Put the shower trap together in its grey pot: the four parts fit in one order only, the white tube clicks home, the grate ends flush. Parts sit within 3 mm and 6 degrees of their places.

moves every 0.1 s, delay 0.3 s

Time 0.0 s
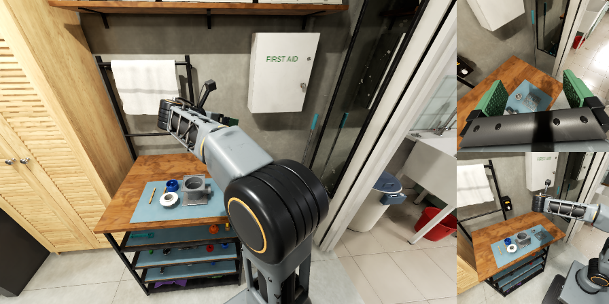C533 R499558388566537566573489433094e516541286

hold
B504500495
B516500481
B531499462
R500502504 B543498445
B551497436
B553497434
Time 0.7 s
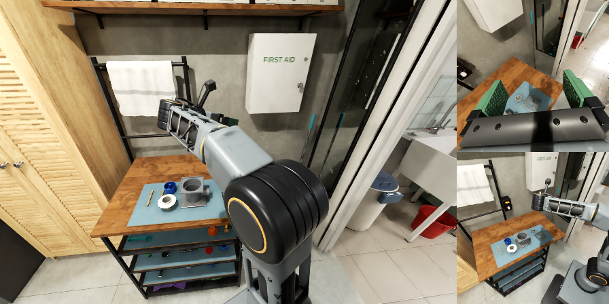C533 R498557388566537566573490433094e516541286

B550497439
B542498449
B530499466
B514499485
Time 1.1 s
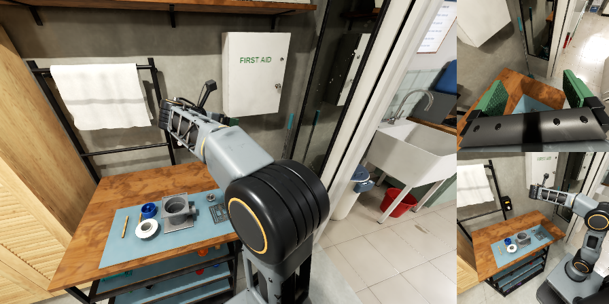C533 R499558388566537566573489433094e516541286

R499499497
hold
hold
hold
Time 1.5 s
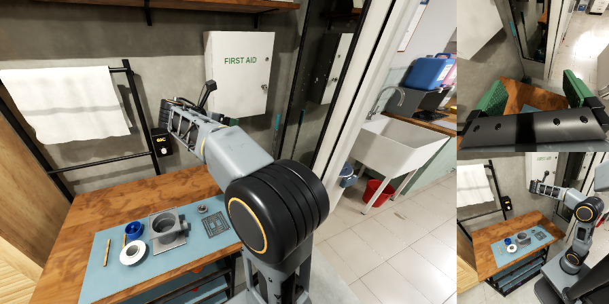C534 R499558388566537565573489433094e516541286

hold
R501499500
hold
hold
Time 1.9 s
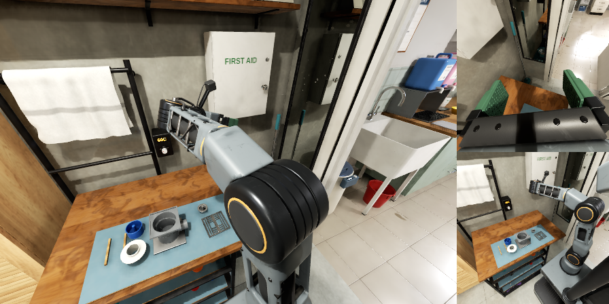C533 R498558388566537566573489433094e516541286

hold
R492509497501505507460 B500500500
R483518494501511516460
R474527492502516523460
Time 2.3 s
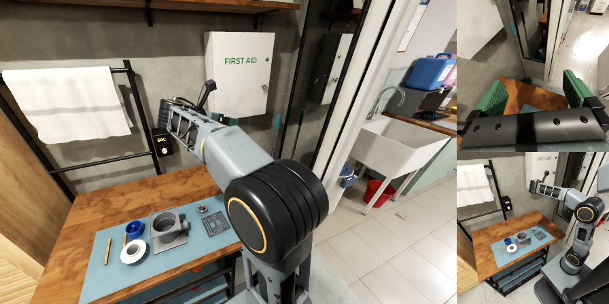C533 R499558388566537566573489433094e516541286

R469531490502519527500
R466535489503521530460
R464536489503522531460
R463536488502523531460
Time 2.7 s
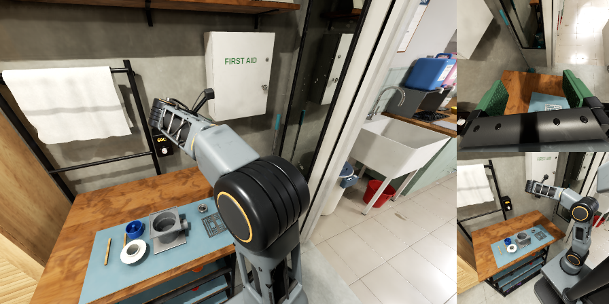C533 R491566385565552555561508421088e512542290

R462536488502523531460
R461536488502525530462
R461535489502526529500
R461535489501528527500
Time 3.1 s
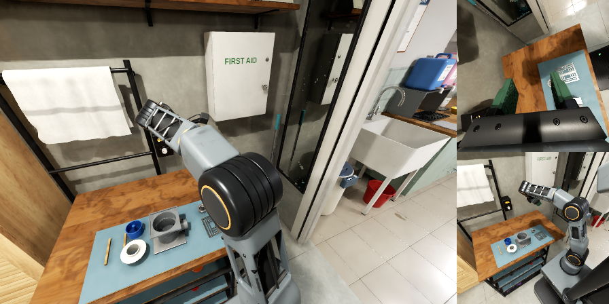C533 R478579381555573541529529409057e506545296

R462534489500529526500
R462534489499530524500
R463533489499531523500
R463533489497533521500
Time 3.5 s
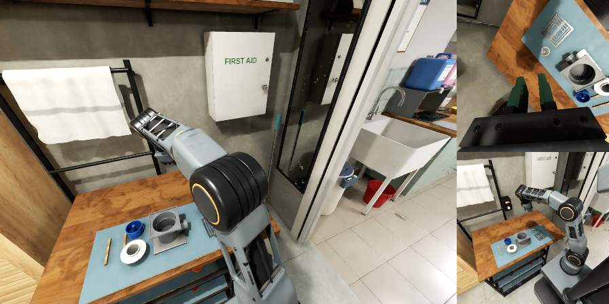C533 R460596375531592525474533409019e502547299

R464532489496534520500
R465531490494534518500
R466530490493534517500
R466529491491534515500
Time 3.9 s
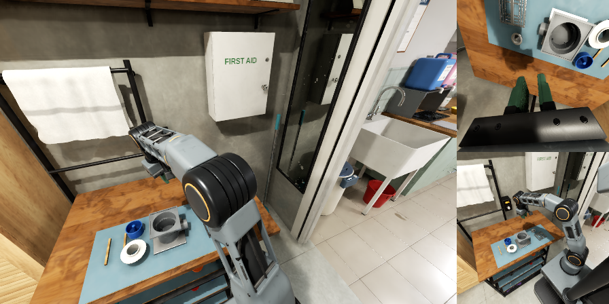C533 R446608371513598514433519428019e498549302

R467528491490535514500
R467528491489535513500
R468527491488535513500
R469527492488534513500
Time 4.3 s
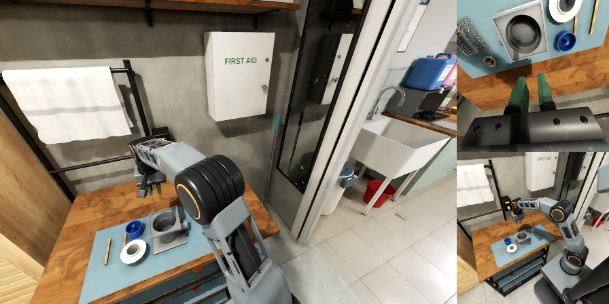C533 R430622366492600501404492475019e494553306

R469526492488534513500
R469526492487535512500
R469527493488534512500
R472532494489530511500
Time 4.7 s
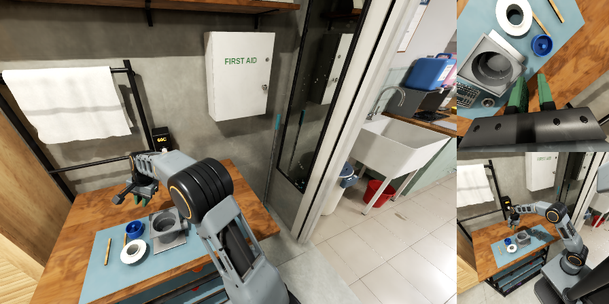C533 R417633362473596494407476527019e489557309

R478536495491525509500
R486534498495516506500
R494529499498508503500
R499517500
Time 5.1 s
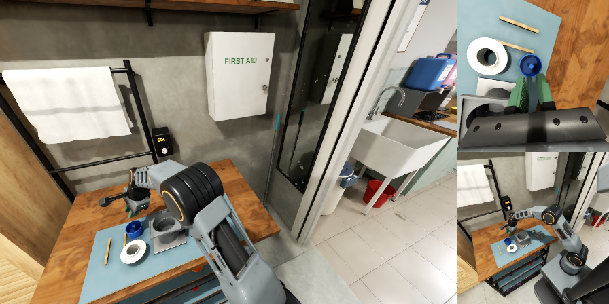C533 R404646359456590494433472569019e484561311

hold
hold
R501500501
hold
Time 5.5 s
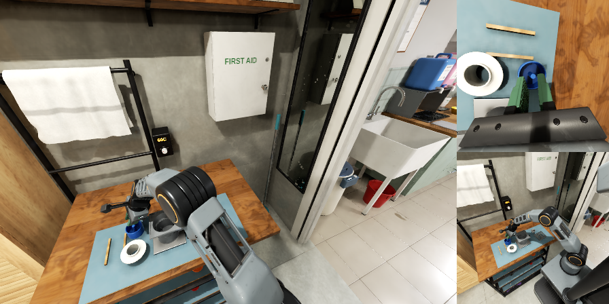C533 R402655358452588496443473577019e480566313

hold
R499502500501500496500
R498505500501500492500
R497508501501500488500
R497510501501500485500
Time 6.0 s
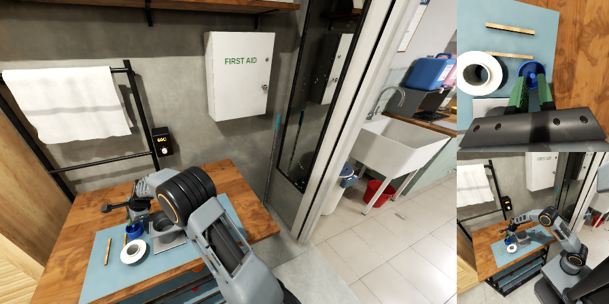C533 R402656358452588496442472577019e480566313

R497510502501500483500
R497510502501500483500
R497509502501500484500
R498508502502500485500
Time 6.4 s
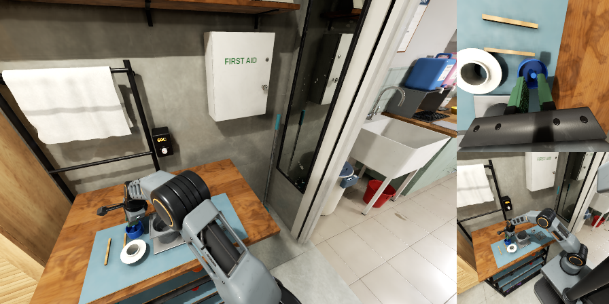C533 R401658359467594497438480576019e476570313

R498507501501500488500
R498507500501500491500
R499510501501500494500
R500512500500500497500
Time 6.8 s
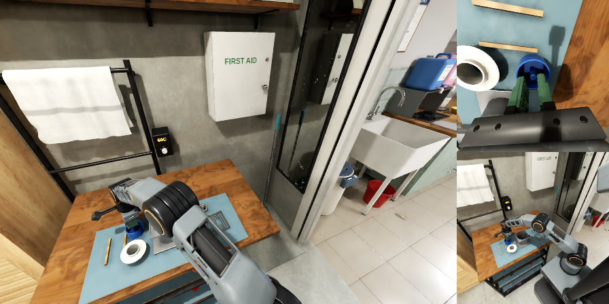C533 R400662359490599499435494576019e469579314

R500513500
R500512500500500500500
R500508500
hold
